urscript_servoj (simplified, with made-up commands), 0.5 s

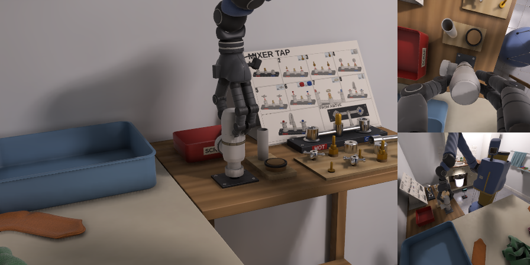R joints 141 5 -142 90 -44 50 3, 821 -15 148, 0 0 -100, -98 18 0, 47, tips 0 -35 176, 15 34 177, -15 36 178. Torso joints 443. Base. Camera -66 778 513, 75 -58 -31, -62 -78 -5
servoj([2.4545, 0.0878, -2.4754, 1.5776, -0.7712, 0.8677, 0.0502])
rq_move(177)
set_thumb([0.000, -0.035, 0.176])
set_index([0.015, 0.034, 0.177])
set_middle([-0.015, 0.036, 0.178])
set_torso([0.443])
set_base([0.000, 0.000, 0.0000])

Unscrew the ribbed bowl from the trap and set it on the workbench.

servoj([2.4944, 0.0384, -2.5609, 1.5905, -0.6216, 0.9001, -0.8896])
rq_move(202)
set_thumb([0.000, -0.013, 0.170])
set_index([0.015, 0.018, 0.173])
set_middle([-0.015, 0.018, 0.174])
set_base([0.000, 0.000, 0.0004])
